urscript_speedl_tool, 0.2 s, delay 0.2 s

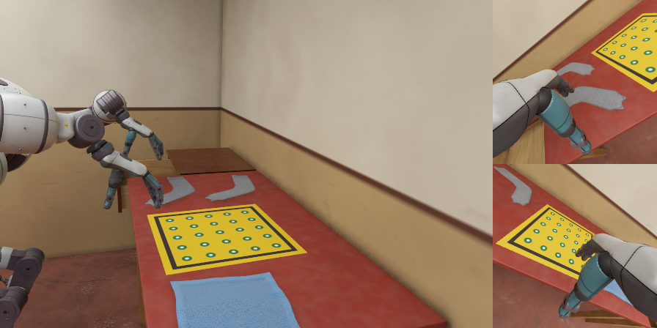R -326 426 1091, 0 100 0, 97 0 26, 119, tips 21 -14 152, 30 130 154, 6 130 155. L -424 409 1579, 0 100 0, -97 0 -26, 119, tips 22 14 152, 30 -130 154, 6 -130 154. Base. Camera 1379, 1 26 97, 100 -4 0

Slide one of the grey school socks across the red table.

speedl(in_tool([0.000, 0.000, 0.000, 0.00, 0.00, 0.00]), a=5) # right
rq_move(0) # right
set_thumb([0.000, 0.000, 0.000]) # right
set_index([0.000, 0.000, 0.000]) # right
set_middle([0.000, 0.000, 0.000]) # right
speedl(in_tool([0.000, 0.000, 0.000, 0.00, 0.00, 0.00]), a=5) # left
rq_move(0) # left
set_thumb([0.000, 0.000, 0.000]) # left
set_index([0.000, 0.000, 0.000]) # left
set_middle([0.000, 0.000, 0.000]) # left
set_base([0.095, 0.113, -0.05])
